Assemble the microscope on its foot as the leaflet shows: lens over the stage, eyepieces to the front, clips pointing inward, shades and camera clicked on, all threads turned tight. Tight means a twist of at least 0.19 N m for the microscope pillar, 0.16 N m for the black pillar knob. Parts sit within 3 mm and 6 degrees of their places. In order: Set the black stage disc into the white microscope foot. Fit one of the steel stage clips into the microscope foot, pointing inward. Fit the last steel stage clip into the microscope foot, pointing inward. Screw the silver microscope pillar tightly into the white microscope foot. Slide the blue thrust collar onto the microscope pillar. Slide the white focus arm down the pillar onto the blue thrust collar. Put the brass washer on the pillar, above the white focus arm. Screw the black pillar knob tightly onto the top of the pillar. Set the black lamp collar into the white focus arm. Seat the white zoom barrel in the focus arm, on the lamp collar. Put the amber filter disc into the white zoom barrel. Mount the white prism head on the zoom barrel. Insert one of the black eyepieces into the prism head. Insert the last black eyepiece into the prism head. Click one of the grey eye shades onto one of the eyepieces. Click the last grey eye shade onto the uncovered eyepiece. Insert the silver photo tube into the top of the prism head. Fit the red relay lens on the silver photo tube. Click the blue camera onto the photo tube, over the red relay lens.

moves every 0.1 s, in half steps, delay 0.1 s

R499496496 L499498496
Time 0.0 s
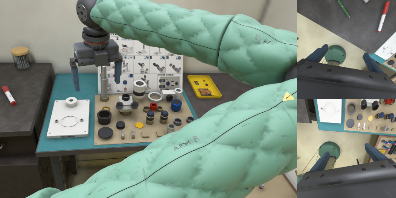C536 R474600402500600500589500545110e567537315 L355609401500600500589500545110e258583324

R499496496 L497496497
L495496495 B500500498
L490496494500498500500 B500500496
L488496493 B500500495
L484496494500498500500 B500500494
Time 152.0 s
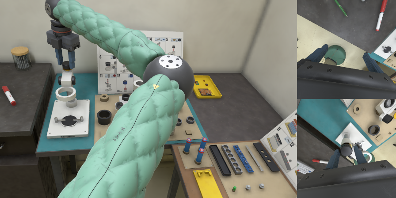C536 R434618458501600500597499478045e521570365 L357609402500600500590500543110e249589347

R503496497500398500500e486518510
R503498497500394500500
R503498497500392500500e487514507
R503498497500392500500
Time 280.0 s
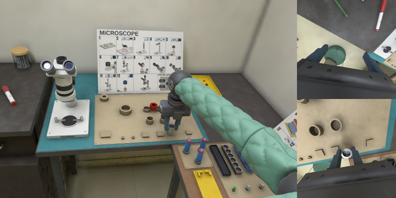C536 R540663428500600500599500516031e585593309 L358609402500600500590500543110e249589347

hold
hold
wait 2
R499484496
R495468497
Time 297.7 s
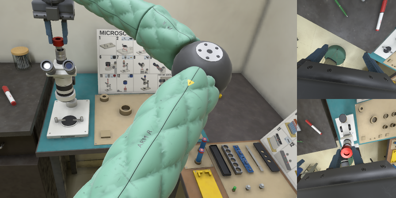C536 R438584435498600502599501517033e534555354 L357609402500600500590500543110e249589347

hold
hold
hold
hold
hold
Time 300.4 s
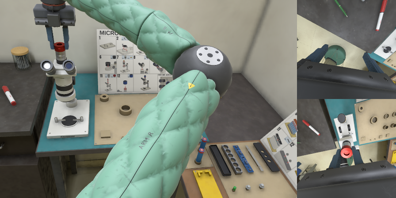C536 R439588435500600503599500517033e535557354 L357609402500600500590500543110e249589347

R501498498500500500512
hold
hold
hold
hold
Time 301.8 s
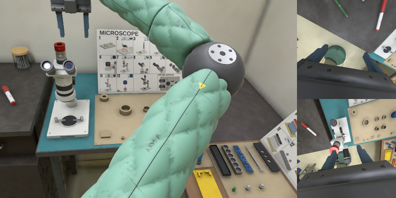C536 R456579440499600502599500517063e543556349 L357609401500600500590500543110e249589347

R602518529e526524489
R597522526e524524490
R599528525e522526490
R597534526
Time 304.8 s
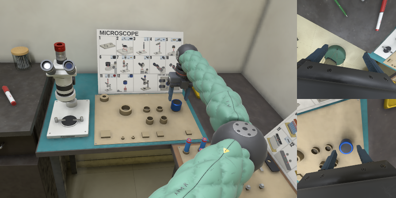C536 R550655468500600500599500517063e561593341 L358609402500600500590500543110e249589347

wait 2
R498496499
hold
R497500497
R499506496
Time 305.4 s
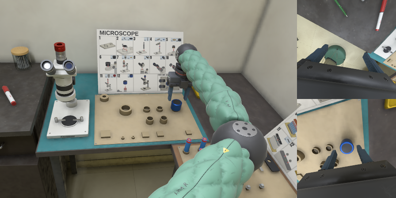C536 R550655468500600500599500517063e561593341 L357609402500600500590500543110e249589347

R500514498
R498526499e477514524
R498532499
R500524498
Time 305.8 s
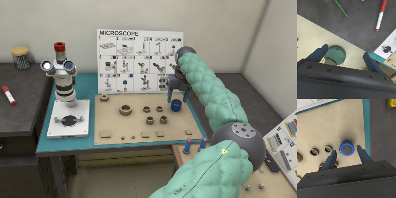C536 R549660468500600500599500517063e560595341 L357609402500600500590500543110e249590347

R500512498
R498502499
hold
R498496499500500498460
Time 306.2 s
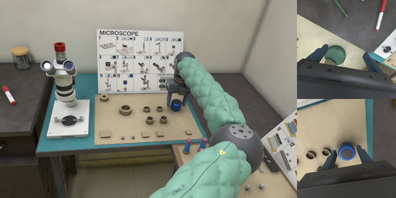C536 R549663468500600500599500517063e560596341 L358609402500600500590500543110e249589347

R500496498500500498460
R500496498500500500460
R497496497500500502490
R497496497500500500490
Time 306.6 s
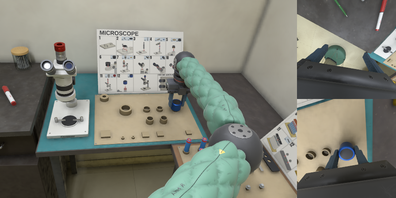C536 R550663468500600500599500517047e560596341 L357609402500600500590500543110e249589347

R498496499500500500490
hold
hold
hold
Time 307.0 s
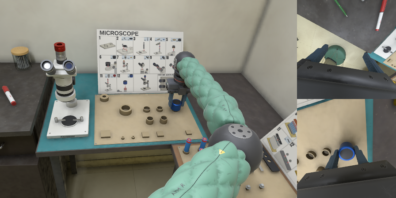C536 R550663468500600500599500517047e560596342 L358609402500600500590500543110e249589347

hold
R497484497
R493468496
R477444491
R461424485
R446416480e490470509
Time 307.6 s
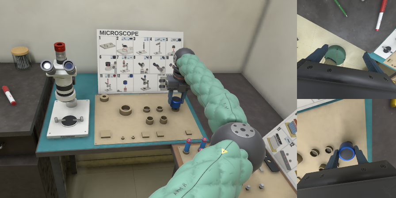C536 R547658468500600500599500517047e561594341 L358609402500600500590500543110e249589347

R437416478500500500500e489464507
R433414477
R433414477
R431414478
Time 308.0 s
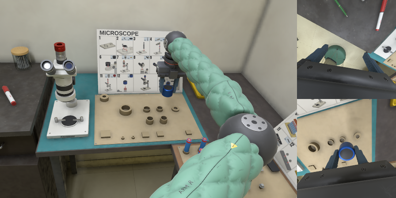C536 R533638463500600501599500516047e562583338 L357609401500600500590500543110e249590347

R431414478
R433414477e477466516
R433416477500500502500
R433416477
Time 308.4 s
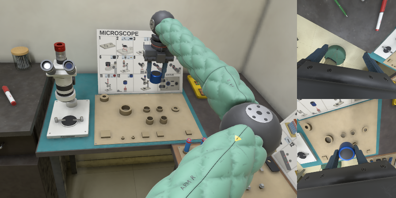C536 R518619459500600501599500516047e561575339 L357609402500600500590500543110e249589347

R431418478
R426420475e468468522
R424424473e466466523
R421428472e465474525
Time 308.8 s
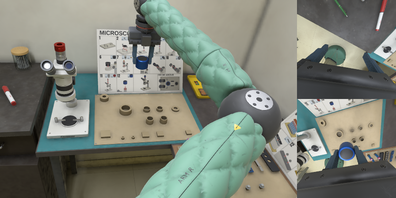C536 R504604455500600501599500516047e558570340 L357609402500600500590500543110e249589347

R419434472e462478528
R415442471e458474529
R410446470e457476527
R406448469502500501500e456480529
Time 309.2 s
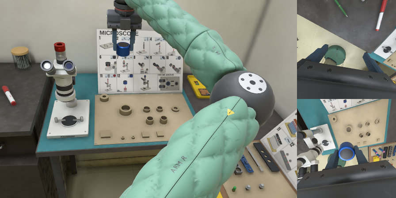C536 R484589448500600501599500516047e551561344 L357609402500600500590500543110e249589347

R406456469e456484529
R406460467e450482533
R406464467e450484531
R403466466e445486534
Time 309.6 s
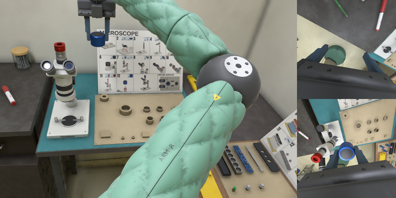C536 R463580442499600502599500516047e543556349 L357609402500600500590500543110e249589347

R404468468e442484533
R413476472e445486530
R425488473e455494525
R459506483
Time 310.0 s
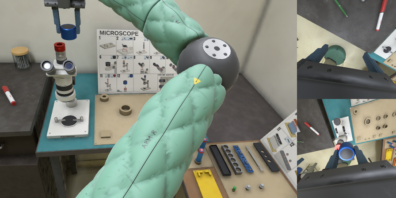C536 R442575436499600502599500516047e533551353 L357609402500600500590500543110e249589347

R490518492
R503514497
R504502499
hold
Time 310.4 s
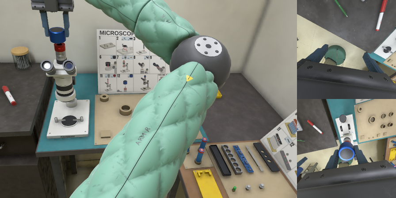C536 R438578435499600502599501516047e533553354 L357609402500600500590500543110e249589347

hold
hold
hold
R505498497
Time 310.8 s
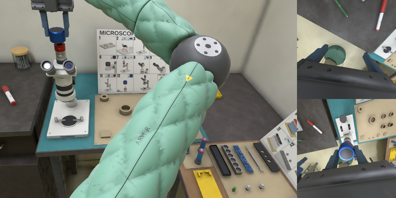C536 R438578435499600502599501516047e533553354 L357609401500600500590500543110e249589347

R507498496
hold
R503496497
hold
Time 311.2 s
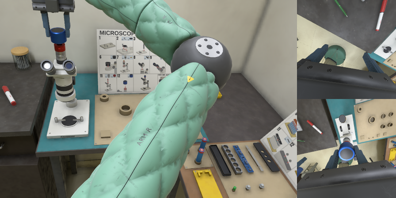C536 R439578435499600502599501516047e533553354 L357609402500600500590500543110e249589347

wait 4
R501500498
R501502498500500502500
R501504496
R503504495
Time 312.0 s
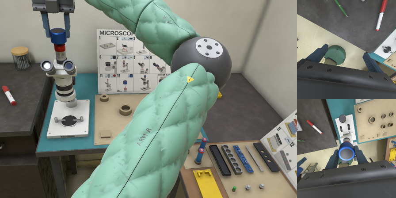C536 R439579435499600502599501516047e534553354 L357609402500600500590500543110e249589347

R503504497
R501502498
R501500498
hold
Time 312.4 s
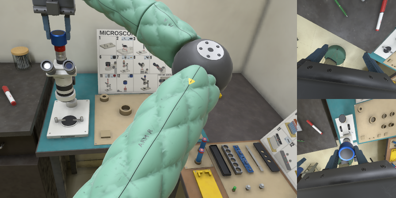C536 R439580435498600502599501516047e534554354 L357609402500600500590500543110e249589347

R501498498
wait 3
R501500498
R501504498
R503510497
R503516497
